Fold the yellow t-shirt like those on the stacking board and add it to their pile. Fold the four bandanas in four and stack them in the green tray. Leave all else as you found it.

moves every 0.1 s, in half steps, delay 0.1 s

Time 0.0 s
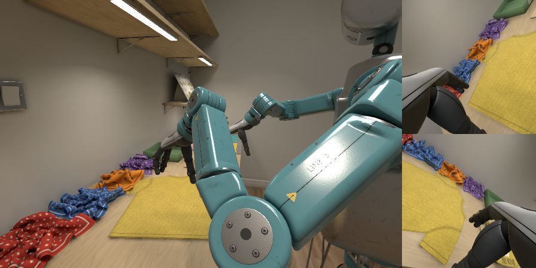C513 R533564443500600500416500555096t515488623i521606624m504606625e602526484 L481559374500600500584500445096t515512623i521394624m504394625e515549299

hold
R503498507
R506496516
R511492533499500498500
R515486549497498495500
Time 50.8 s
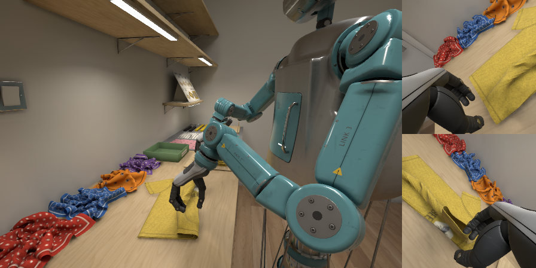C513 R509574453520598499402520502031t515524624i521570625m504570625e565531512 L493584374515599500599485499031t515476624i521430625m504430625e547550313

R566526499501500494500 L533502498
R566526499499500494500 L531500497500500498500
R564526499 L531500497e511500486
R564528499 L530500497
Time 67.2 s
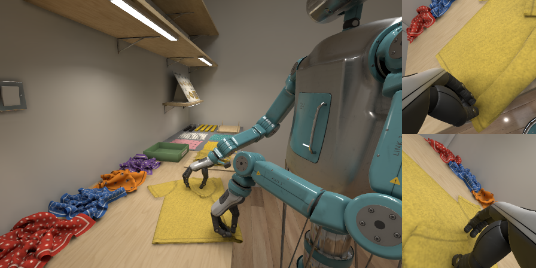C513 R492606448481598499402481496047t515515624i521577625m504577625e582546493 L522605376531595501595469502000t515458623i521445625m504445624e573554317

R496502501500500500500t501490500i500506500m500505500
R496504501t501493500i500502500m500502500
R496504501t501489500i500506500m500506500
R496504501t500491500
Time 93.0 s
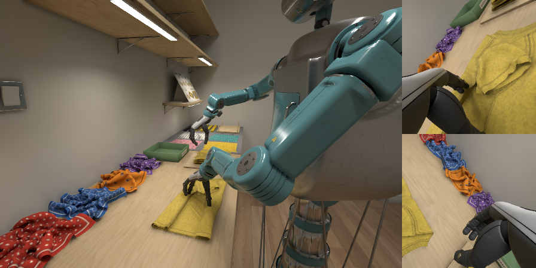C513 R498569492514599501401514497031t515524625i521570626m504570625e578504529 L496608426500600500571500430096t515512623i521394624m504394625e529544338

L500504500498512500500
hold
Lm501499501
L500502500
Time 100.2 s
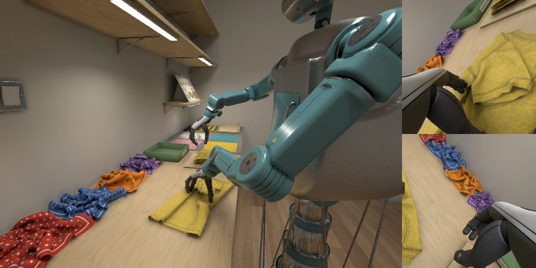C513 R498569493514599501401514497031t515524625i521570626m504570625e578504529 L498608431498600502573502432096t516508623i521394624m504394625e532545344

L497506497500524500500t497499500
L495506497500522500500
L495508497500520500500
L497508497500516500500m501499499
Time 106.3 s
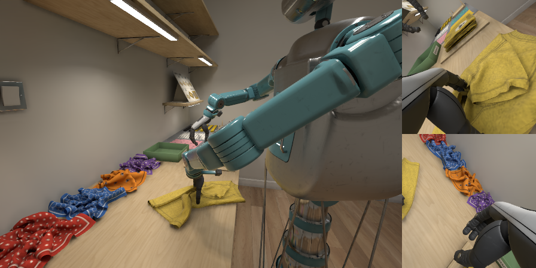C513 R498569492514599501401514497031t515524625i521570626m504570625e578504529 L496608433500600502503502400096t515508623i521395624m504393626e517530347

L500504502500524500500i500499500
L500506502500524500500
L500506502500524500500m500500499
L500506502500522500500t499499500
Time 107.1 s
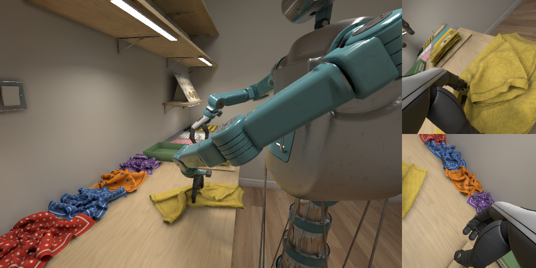C513 R498569493514599501401514497031t515524625i521570626m504570625e578504529 L495608434501600502476502403096t516508622i521394624m504393625e519530355

hold
L500504498502502500500
Lm500500501
Lt499499501
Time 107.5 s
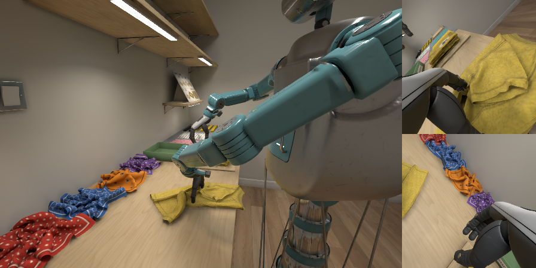C513 R498569492514599501401514497031t515524625i521570626m504570625e578504529 L495608434501600503473503404096t516508622i521394624m504393625e519530356

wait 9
Lm500500499
hold
hold
L500498500
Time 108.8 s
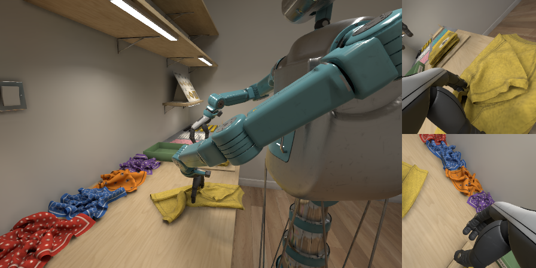C513 R498569493514599501401514497031t515524625i521570626m504570625e578504529 L495608434501600502473503404096t516508623i521394624m504394625e519530356

R498500500 L500486500500500500500m501500500
R495500497498498500500 L500466500
R493500494498496500500 L500446500498498501500t500498502i500503501m500503501
R490500491500492502500 L499438498496490501500t500488502i500512502m499508501
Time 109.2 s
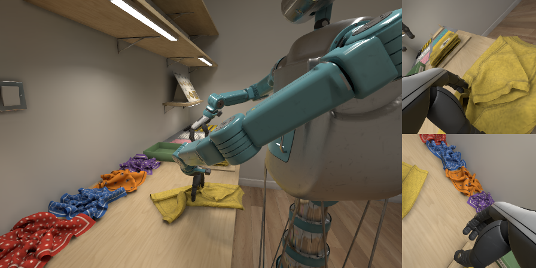C513 R498569492514599500401514497031t515524625i521570626m504570625e578505529 L495605434501600502474502404096t515507623i521394624m505394625e518529354

R487500487500486502500 L499438494496480501500t500485501i500516501m499513500
R481500483500484502500 L499446485498472500500t500490500i500513501m500512500e468462453
R480498481500484502500 L497454479498468500500t500494499i500511500m500512500
R479498476500484500500 L495460470499466498500t500492499i500511500m500512500
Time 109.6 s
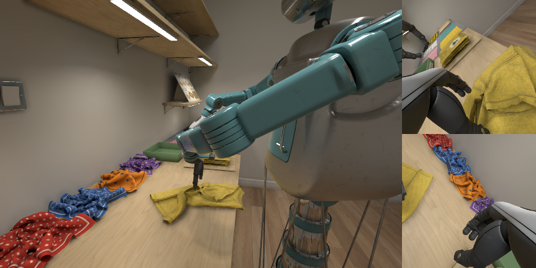C513 R495569490513599501402513488031t515524625i521570626m504570625e576508528 L495592433499600499486499401072t515494625i521410625m504406625e511522345

R477498474500482500500 L492464463499464498500t500488500i500510500m500512500
R476498472500482502500 L492468457499464498500t500489500i500511500m500512500
R476496472500482502500 L491470453498464500500t500490500i500507500m500512500
R474498469500484502500 L487472452498464500500t500498500i500506500m500505500
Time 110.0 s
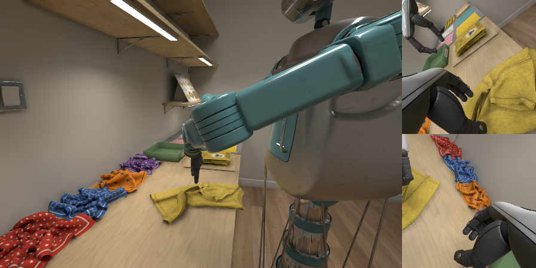C513 R490568485512599502404512476031t515524625i521570626m504570625e571513525 L494584425500600498511498401048t515484625i521422626m504420625e508516334

R475498467500484502500 L484476453498464500500t500498500i500504500m500505500
R475498465500482502500 L484478455497466497500t500500499m500501500
R475498465500482502500 L485480459496466499500t500494499i500504499m500503499
R475498465500484502500 L484484465498464500500t500497500i500501500m500501500
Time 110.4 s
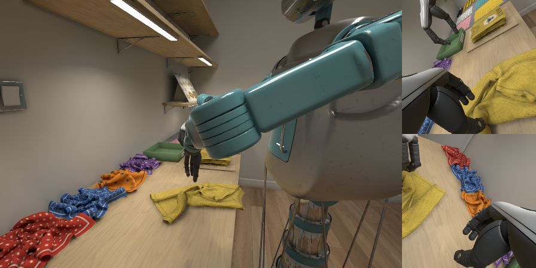C513 R486568479511599503407511466031t515524625i521570626m504570625e565518521 L491580416501600497533497406038t515480625i521428626m504427625e508515324

R475500465500484502500 L485486470498464500500i500503500m500501500e505500479
R477500466500484502500 L484488472499466498500t500501500i500499500e502498484
R477500466498486501500 L483486475499466498500
R476500463498488501500 L483488475498466500500
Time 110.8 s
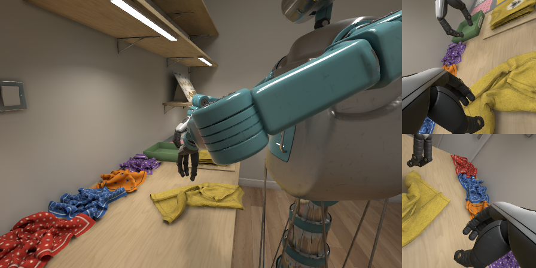C513 R480567471509600504412510453031t515524625i521570626m504570625e558521517 L488576408503600496558495419032t515477624i521431626m504429625e510515319

R476500463500488502500 L485488476500466500500
R476500463500486502500 L483490477500464500500
R476500461500486502500 L485490478498464500500
R476502461500486500500 L484490480499466498500
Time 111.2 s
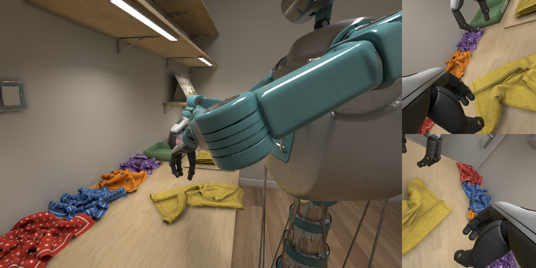C513 R475567463507600504417508445031t515524625i521570626m504570625e552524512 L484573403504600497576495436034t515478624i521429625m504429625e511517317

R474502461498486501500 L484490480499466498500
R473502459498486501500 L484490480500466500500
R475502459500488502500 L486490480500466500500e499498504
R475500459500488502500 L486492480498466500500
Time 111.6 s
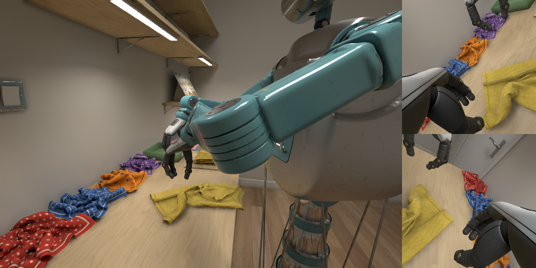C513 R470568456506600504422507438031t515524625i521570626m504570625e545526506 L481571400506600497589493454034t515478624i521429625m504429625e511518317

R473502457500486502500 L484494482498464500500
R472502454498486501500 L483496484499464498500
R474502455498486501500 L483496484500466498500
R475502459500488502500 L485498486500468500500
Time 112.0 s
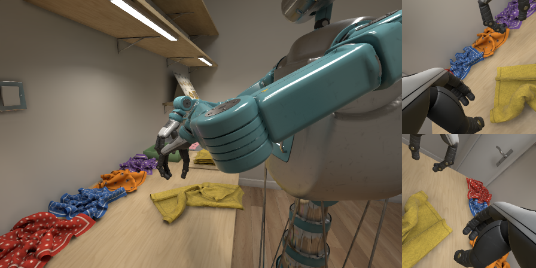C513 R464568446505600504429506430031t515524625i521570626m504570625e538527499 L478570395508600499598492481034t515478624i521429625m504429625e511518318

R480502464500490502500 L488498489498472500500
R484502474500492502500 L492500492498480500500
R488502481 L493500494500486500500
R493500488500498500500 L497500497500492500500
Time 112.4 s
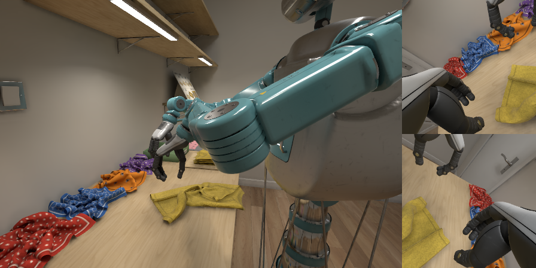C513 R459569438504600504435505424031t515524625i521570626m504570625e533527492 L475569393508600500600492501034t515478624i521429625m504429625e511519321

hold
hold
hold
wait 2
R500508502 L500506500e504516501
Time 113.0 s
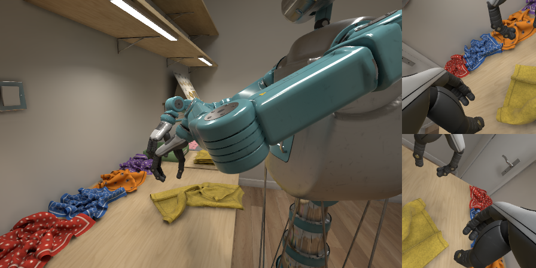C513 R458569437504600504436505424031t515524625i521570626m504570625e531526491 L475569392508600500600492505034t515478624i521429625m504429625e511519321

R500522502e500524500 L500520502e515552506
R500538500e500546498 L500538500e522586509
R500550498e499558496 L500552500e526600510
R498556500e501560496 L500556500500500500500e526598512
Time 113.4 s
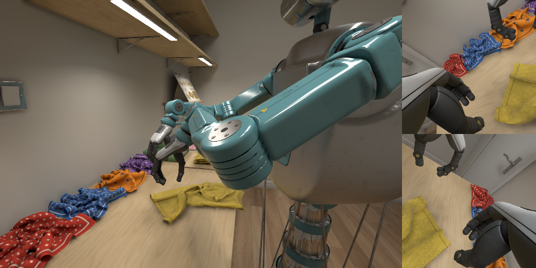C513 R459573437504600504436505424031t515524625i521570626m504570625e532531490 L475573393509600500600491505034t515478624i521429625m504429625e514529322

R498550500e499556498 L500550500e521586513
R500544500e498552501 L500546500e518578512
R500540500e497550503 L500542500e516574512
R500540502e497550503 L500540500e517576516
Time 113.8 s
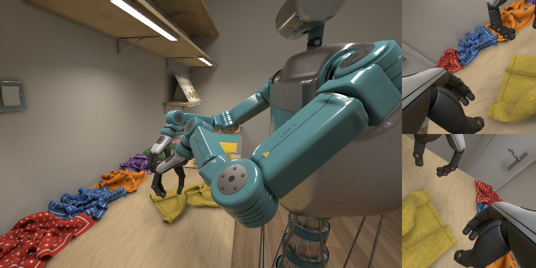C513 R458584437504600504436505424031t515524625i521570626m504570625e531543490 L475584392509600500599491505034t515478624i521429625m504429625e518548325

R500536502e497550503 L500536500e520576519
R500526500e495546505 L500526500e519574523
Re495526503 Le519550523
R500498500
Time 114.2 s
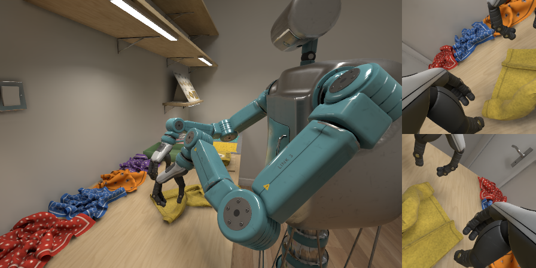C513 R458591437504600504436505424031t515524625i521570626m504570625e531553491 L475592392509600500599491505034t515478624i521429625m504429625e522563329

hold
hold
hold
R500504500
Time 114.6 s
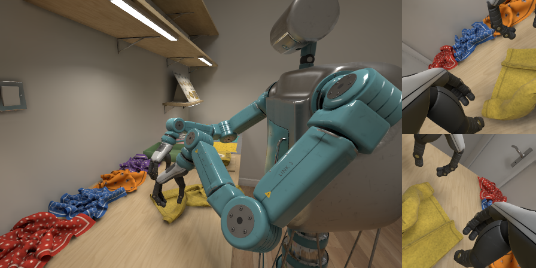C513 R458591437504600504436505424031t515524625i521570626m504570625e530554491 L475592392509600500600491505034t515478624i521429625m504429625e523566330

R497508495498500501500 L501506502500496502500t500499500i500501500
R493516488 L501512504499492504500t500494499i500504499m500502499
R486526480497502503500 L501524506500486508500t500499500i500501500m500501500
R481532475497502505500 L500530508500482510500t500496500i500503500m500502500
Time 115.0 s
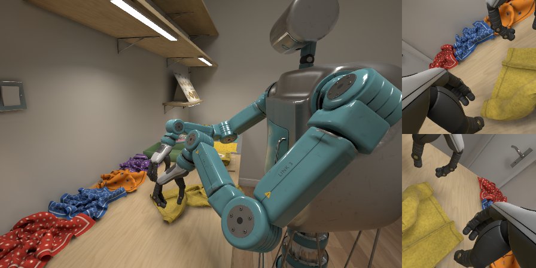C513 R458592436503600503436504424031t515524625i521570626m504570625e530555490 L475593393507600500599493507032t515476624i521430625m504429625e524566331

R478536472495502505500 L502534511498480510500t500502501i500498501m500500501
R478534472495502505500 L500532510498480510500
R483528477 L500526508500484508500
R490520483497502503500 L501518504501488506500
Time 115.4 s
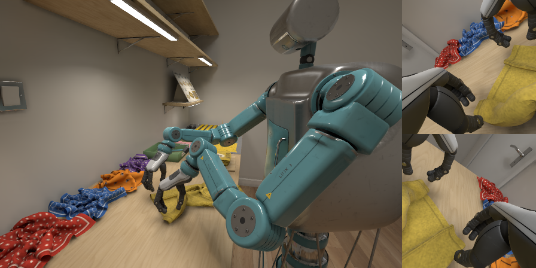C513 R453599430500600500434500425031t515524625i521570626m504570625e529557485 L474599395500600500598500521030t515475624i521431626m504430626e527569335

R496510493 L501510504
R499504498
hold
hold
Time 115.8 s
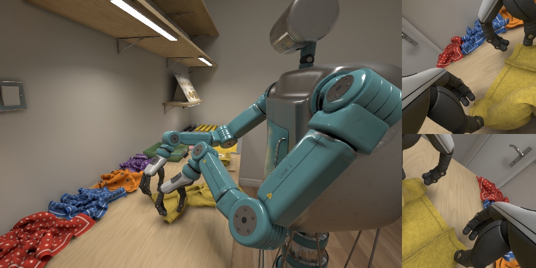C513 R452602428499600498434498425031t515524625i521570626m504570625e529558482 L474602396498600500596502526032t515476624i521430626m504430626e529570336

hold
R500504500 L493504496500490498500
R500508500 L487510495500478498500
R500512500502500499500 L482512496499472498500
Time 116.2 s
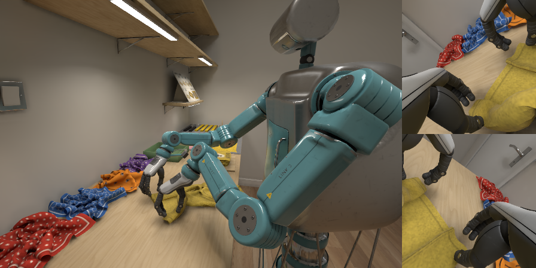C513 R452602428498600498434498425031t515524625i521570626m504570625e529558482 L474602395498600500595502531032t515476624i521430626m504430626e529570337

R500510500 L484510498498476500500
R500506500 L488506497500484500500
hold
L500500500
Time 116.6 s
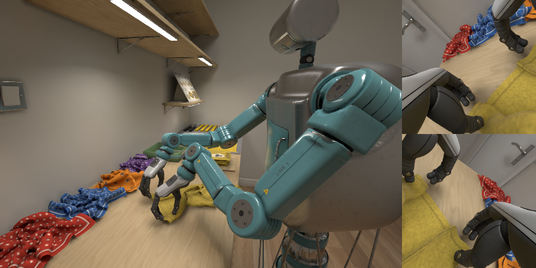C513 R452604428499600499434499425031t515524625i521570626m504570625e529559482 L471604394499600499590501544032t515476624i521430626m504430626e528569342

hold
hold
R500510500 L500510500
R500518500 L500520500
R500516500 L500516500
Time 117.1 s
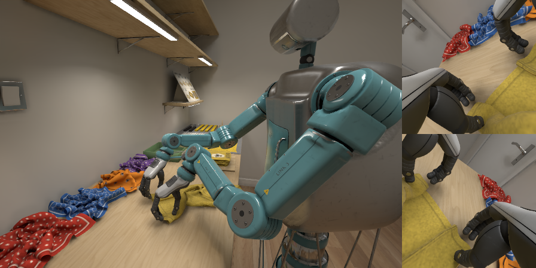C513 R452605428499600499434499425031t515524625i521570626m504570625e529559482 L471605395499600499590501544032t515476624i521430626m504430626e528570342

R500506500 L500506500
hold
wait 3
R500502500
R500504500 L500502500
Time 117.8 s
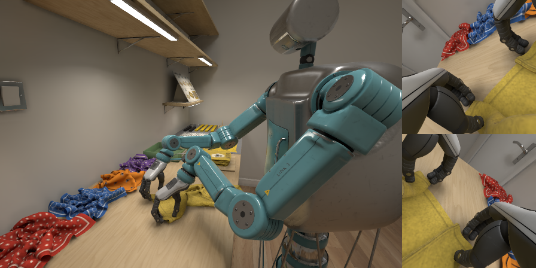C513 R452607428499600499434499425031t515524625i521570626m504570625e529559481 L471607394499600499590501544032t515476624i521430626m504430626e529570342

R500506500 L500504500
R500506500 L500504500
R500506500 L500504500
L500504500
R500506502t500502500i500498500 L500504500t500498500i500502500m500501500
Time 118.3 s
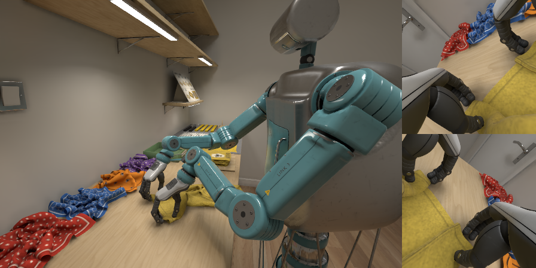C513 R452607428499600499434499425032t515523624i521570626m504570625e529559481 L471607395499600499590501544032t515476624i521430626m504430626e529570342

R501506502t501506499i500496499m500499500 L502504500t500494499i500505499m500503499
R503506503t500504500i500496500m500496500 L504504501t501489497i500508498m500504498
R503506503t500504500i500498500m500499500 L504506501t501484496i500510497m500506498
R503506503t501509498i499495499m500497499 L504504501i500508498
R503506505t501515496i499490497m500496498
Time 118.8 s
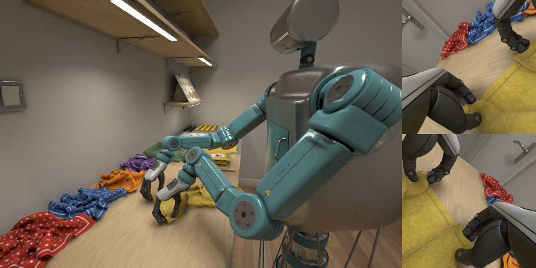C513 R452607428499600499434499425026t515526624i521567625m504568625e530559481 L472607395499600499590501544020t515470623i521436624m504433624e530570342

R503506505t501515496m500495499 L501502502t501495499i500504499m500503500
L503502503t501496499
R503504505i500496500m500497500 L505504503t500495499i500504499m500503500
R506504508t500504499i500496500m500497500 L509504504
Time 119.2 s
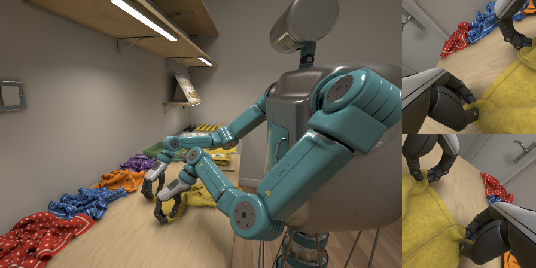C513 R453608429499600499434499425006t516540621i520558623m504563624e530560482 L472608395499600499590501544006t516460621i521441623m504438624e530571342

R508504508t500504499i500496499 L509504506t500496499i499505499m500503499
R507506506t501505499i500495498m500497499 L507504504t500496499
Ri500494498m500497499 Li499506499m500503500
Rt501505499
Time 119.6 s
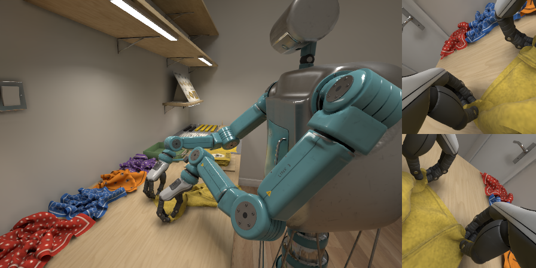C513 R454608430499600499434498425003t516542621i521558624m504561624e532560483 L474608396499600499590501544003t516459621i521441624m504440623e531571343

L500506500t500495499
Rt501505498 Li500507498m500503499
Rt501506498i500493498m500497499 Lt501494499
Lt501494498i500508498
Lm500503499
Ri499492498m500497500 Lt500493498
R500502502500502500500 L498502500500502500500i500508497
R498496501 L496496499500504500500m501503499
R495488505500504498500t501507498i500492497m500497499 L491488502500510500500i500509497
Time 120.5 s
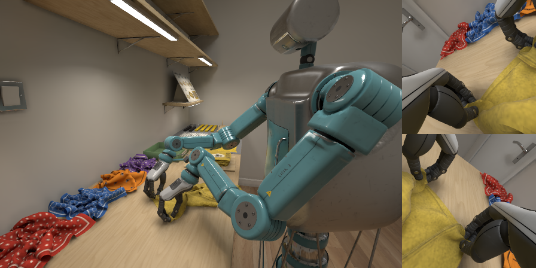C513 R454608430499600499433498426002t516542622i521557625m504559624e532560483 L474608396499600499590501544001t516458622i521442625m504442624e531571343

R492480506500508498500t501508498 L485480505500514500500t501493497
R489476512500512500500m500497499 L479478509500520500500
R488480518500516500500t501509497i499492497 L476480513500524500500t501492497m500502500
R486484525500518500500m500496499 L471484518500526502500
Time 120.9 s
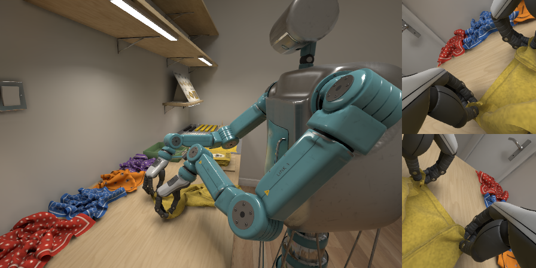C513 R453605431499600499430499428001t516541622i521557625m504558624e531559484 L472605397499600499593501537000t516458622i522443625m505443623e528570342

R487488530500518500500i499491497 L466488523500526500500i499508497
R489490537500518502500 L465490525500528500500m500502499
R493492539500518502500 L465490527500528500500i499509497
R495492540500520500500t501510497 L463492526500528500500
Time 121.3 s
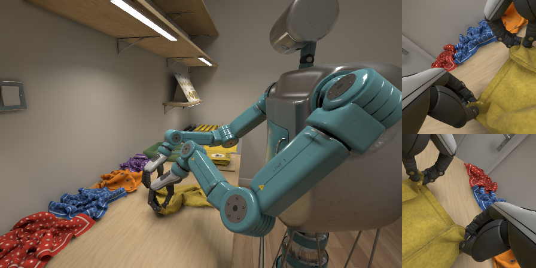C513 R450602438499600499421499439000t516541622i521557625m504557624e532559486 L464602401499600499599501516000t516458622i521443625m505444624e524566342

R495494538500520500500 L463494526502526500500
R497496538500522500500 L466496529502526500500
R501496539500524500500i500490496m501496498 L467496533500526500500
R503496540500526500500t501510496 L469496536500526500500
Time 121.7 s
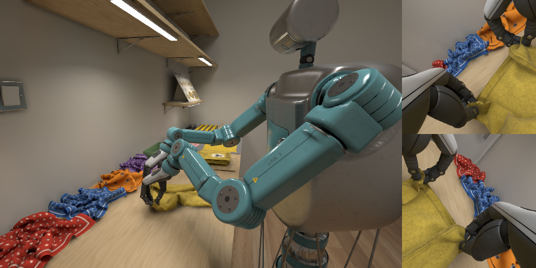C513 R449600446499600499413498451000t515542623i521557625m504557625e534559490 L457600407499600500600501497000t516458622i521443625m505444624e519562343

R502498542500524500500 L471496536502526500500
R505498540500524500500i499490497 L474496539502524500500e479472518
R507498539500524500500 L476496540500522502500e475466521
R508498537500520500500 L479498536500520502500e475464517
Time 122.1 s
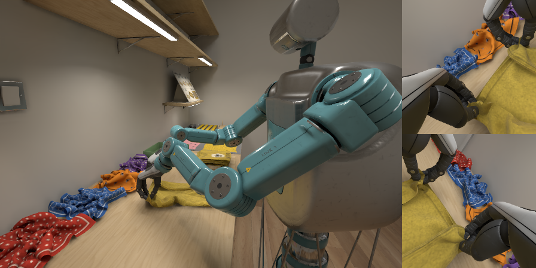C513 R449600454498600499405498468000t515541623i521556625m504557625e538560493 L451600415499600500598501479000t516458622i521443625m505444624e515557348

R507500530500516500500 L482500531502518500500e476468515
R505500524500514500500t502511496 L486500523500514500500e481472512
R505500515500510498500 L490500516500508500500e487480509
R502500509 L496498509500504500500
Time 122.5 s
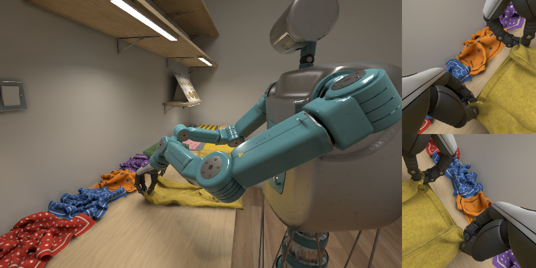C513 R451600461498600499402498480000t515541623i521555625m504557625e541561495 L447599421498600500594502466000t516458622i521443625m505445623e510550351

R501500502
hold
R500500500
hold
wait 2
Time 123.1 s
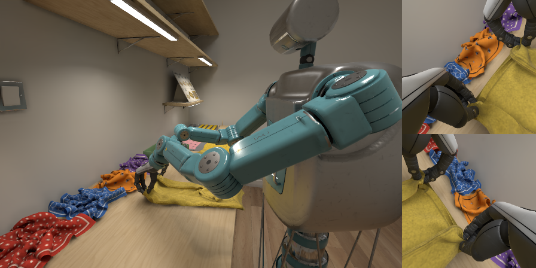C513 R451599462499600499402499482000t515541623i521555625m504557625e541560495 L446599422498600500594502465000t516458622i521443625m505445623e509549352

R500498500
R502492500 L500494500
R502486499 L502486499500502500500e490490489
R504476499501500502500 L507474497e484482480
R507464497 L509466496502502500500e487484478
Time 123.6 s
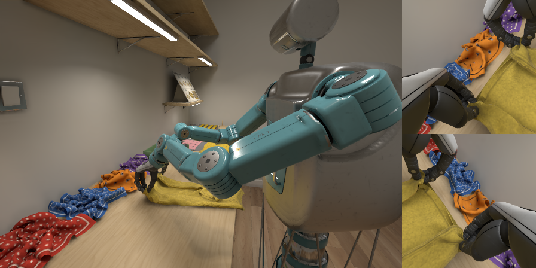C513 R451598462499600499402499482000t515541623i521555625m504557625e541560496 L447597422498600500593502464000t516458622i521443625m505445623e509548351

R513454497 L514456495502502500500e491488479
R517448496500498502500 L517450496500504500500e491490479
R521448497 L522448495500504502500e491490479
R524450495501498502500 L526450496
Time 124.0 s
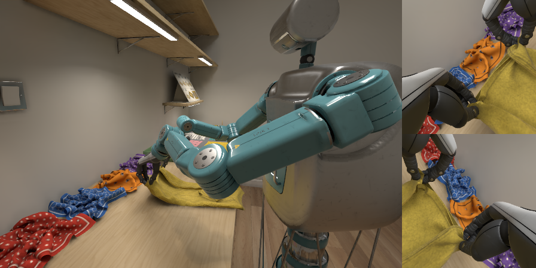C513 R454588461497600500402497481000t515541623i521555625m504557625e542558498 L450588421497600501592503462000t516458622i521443625m505445623e506545346

R526450496 L528450494500502502500
R530452497 L530452495
R532454495500500502500 L532454495500500502500
R536458496 L536456496
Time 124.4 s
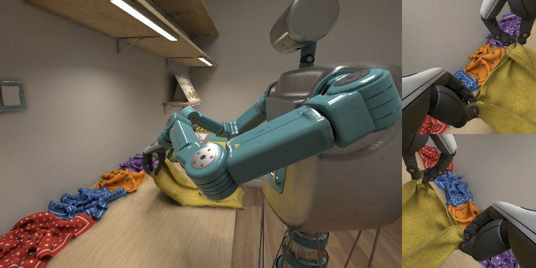C513 R460577461495600500402496481000t515541623i521555625m504557625e543556501 L456578420496600501592504461000t516458622i521443625m505445623e505544343

R540460495500500502500 L540458497500500502500
R542460496501500502500 L542462496500500502500
R544464496 L544466496
R544466496500500502500 L546468497500500502500
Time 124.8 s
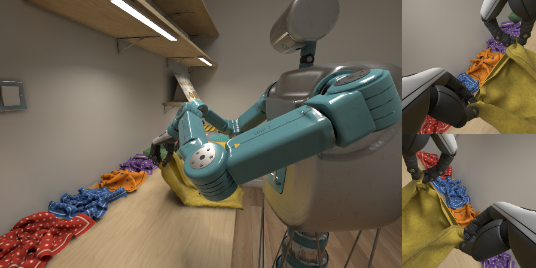C513 R468569460493600501402494481000t515541623i521555625m504557625e545555505 L464569420494600501592506461000t516458622i521443625m505445623e504543341

R547470495500500502500 L548468497501500502500
R548472495 L548470495501500502500e495494495
R550474496501500502500 L548474495500500502500e495492497
R550476496 L550476496500500502500e492486498
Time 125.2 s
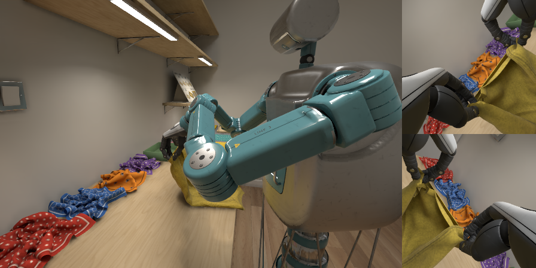C513 R478563459492600501402492481000t515541623i521555625m504557625e549553508 L474563419492600502592508461000t516458622i521443625m505445623e504543340

R546480497500500502500 L546480497500500502500e488478497
R540484495500500502500 L540484495500500502500e487472495
R530490497 L528490496e489474495
R519494498 L519494498e492480498
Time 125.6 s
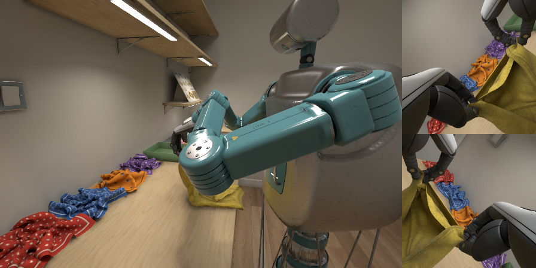C513 R486559458490599501402490481000t515541623i521555625m504557625e552552511 L482559418490599502592510461000t516458622i521443625m505445623e502539339

R509498498 L511498498
hold
L500500500
R500500500
